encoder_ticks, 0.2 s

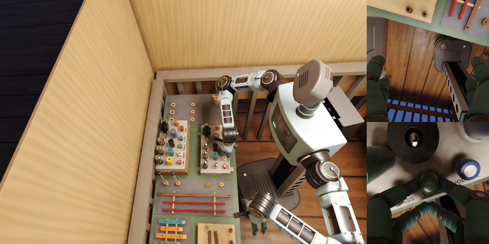R joints 49 40 -82 122 -127 91 27, 324 -96 888, 1 -1 -100, -60 -80 0, 16, tips 19 -14 129, 19 18 130, -19 6 126, -19 -4 126. L joints 103 85 -88 133 -79 100 -41, 341 301 1118, 0 0 -100, 0 -100 0, 112, tips 19 66 131, 19 -66 131, -19 -66 131, -19 66 131. Torso joints 783. Base. Camera 534 432 2176, 0 -53 -85, -97 19 -12
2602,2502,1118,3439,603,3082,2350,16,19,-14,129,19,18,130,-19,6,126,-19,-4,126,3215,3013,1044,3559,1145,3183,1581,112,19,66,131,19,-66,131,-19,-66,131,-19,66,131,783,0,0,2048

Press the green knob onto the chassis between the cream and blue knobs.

2604,2509,1125,3447,612,3083,2350,16,19,-16,129,19,20,130,-19,8,126,-19,-6,126,3216,3015,1045,3562,1146,3183,1582,112,19,66,131,19,-66,131,-19,-66,131,-19,66,131,783,0,0,2048
